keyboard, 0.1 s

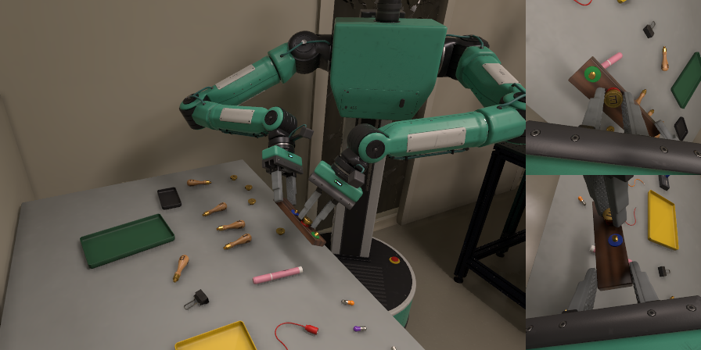R 56 488 788, 4 66 -75, -65 -55 -52, 43. L 106 489 708, -56 81 -16, -81 -49 33, 24. Camera 642, 0 47 88, 100 0 0

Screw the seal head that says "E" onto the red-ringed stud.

R> x10 L> k3 e4 l1 x10
